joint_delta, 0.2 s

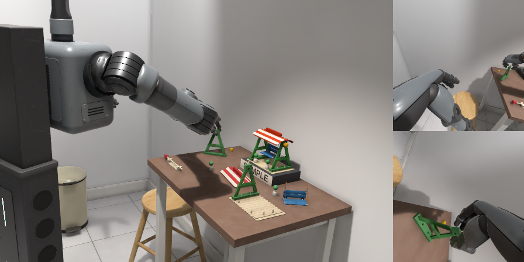R joints 50 33 -63 83 6 -72 34, 702 -144 113, 26 -59 -76, 93 36 3, 24, tips 17 27 124, 25 67 125, 6 67 124, -13 40 66. L joints -20 51 17 131 75 -59 35, 468 303 185, 5 -64 -77, -100 -9 1, 96, tips 17 13 122, 29 -106 123, 6 -107 125, -18 -107 121. Torso joints 657. Base. Camera -624 -963 579, 79 55 -29, 58 -81 5

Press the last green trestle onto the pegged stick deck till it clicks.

R499500500500499501501498t500502500i500499500m500499500r500500500 Li500500500m500500500 B500500500
